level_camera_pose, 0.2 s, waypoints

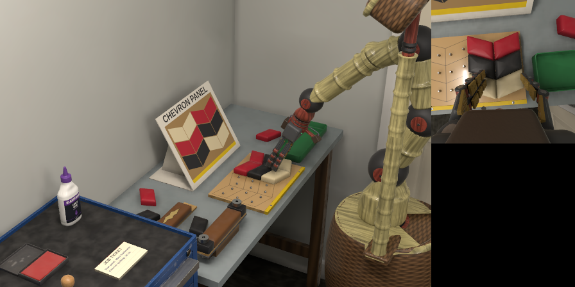R 222 1209 2056, -33 92 20, 52 0 86, 87. Camera 1268, 0 49 87, 100 0 0
R556802764467592520552500586087

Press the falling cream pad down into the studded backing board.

R555806763469592523549495587086
